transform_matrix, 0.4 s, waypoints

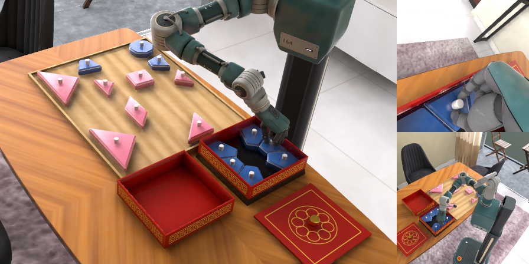R 359 86 802, 1 1 -100, -24 97 1, 7, tips 16 31 124, 16 62 125, 7 45 63, -10 42 57, -22 41 51. Base. Camera 1622 486 1909, -68 -35 -65, -53 84 9
matrix: -0.970 -0.244 0.011 0.359 -0.244 0.970 0.010 0.086 -0.013 0.007 -1.000 0.802; gripper: 0.007; thumb: 0.016 0.031 0.124; index: 0.016 0.062 0.125; middle: 0.007 0.045 0.063; ring: -0.010 0.042 0.057; little: -0.022 0.041 0.051
base: 0.000 0.000 0.000

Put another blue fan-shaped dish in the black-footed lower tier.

matrix: -0.970 -0.244 0.011 0.361 -0.244 0.970 0.010 0.083 -0.013 0.007 -1.000 0.833; gripper: 0.014; thumb: 0.015 0.027 0.124; index: 0.015 0.067 0.125; middle: 0.006 0.044 0.073; ring: -0.010 0.040 0.064; little: -0.021 0.039 0.059
